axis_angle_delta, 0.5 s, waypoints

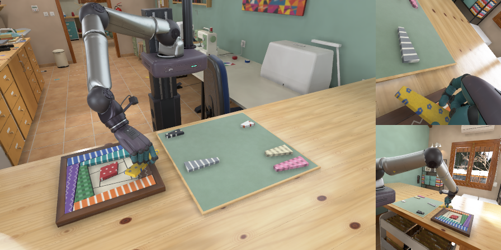R 555 -281 60, 0 0 -100, 81 58 0, 16, tips 17 25 107, 17 67 108, 6 45 63, -10 42 56, -22 42 51. Base. Camera 1135 -361 536, -79 33 -51, 40 92 -3

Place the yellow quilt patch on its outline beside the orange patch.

position: 1.0 -10.4 -1.3; rotation: -0.01 0.00 -1.00 34.5; gripper: 0.0; thumb: 0.0 0.4 -0.2; index: 0.1 -0.6 -0.2; middle: 0.0 0.0 0.0; ring: 0.0 0.0 0.0; little: 0.1 -0.1 0.1
base: 0.0 0.0 0.0
